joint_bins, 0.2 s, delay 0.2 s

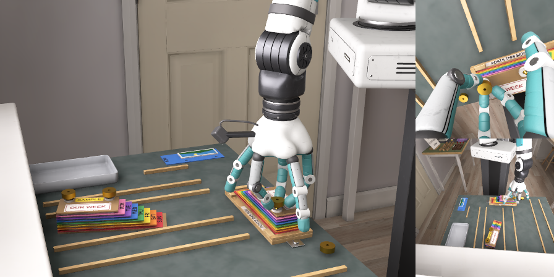R joints -53 34 125 0 20 -167, 303 328 830, 0 0 -100, -77 -64 1, 23, tips 0 -19 145, 90 -29 145, 12 16 146, -12 15 146, -89 -29 145. Torso joints 711. Base. Camera 386 1228 1264, 4 -94 -34, -100 -4 0

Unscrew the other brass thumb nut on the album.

128 128 128 126 129 209 51 128 127 128 135 126 124 128 129 128 128 128 128 120 126 124 128 128 128 128
